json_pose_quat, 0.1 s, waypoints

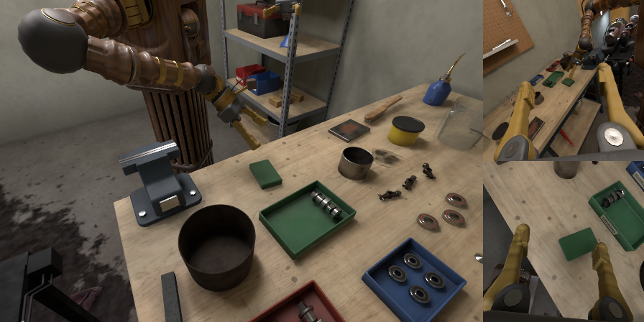R 448 -315 116, 71 3 -71, 1 -100 -3, 100. L 440 100 352, -8 -99 -7, -99 8 -10, 100. Camera 551 -871 494, -21 73 -65, 97 25 -2
{"right": {"position": [0.448, -0.315, 0.116], "rotation": [0.018, -0.924, 0.001, -0.383], "gripper": 0.100}, "left": {"position": [0.440, 0.100, 0.352], "rotation": [0.477, 0.468, -0.561, 0.489], "gripper": 0.100}}

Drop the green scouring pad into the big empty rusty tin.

{"right": {"position": [0.451, -0.318, 0.107], "rotation": [-0.041, -0.909, 0.131, -0.395]}, "left": {"position": [0.441, 0.099, 0.351]}}
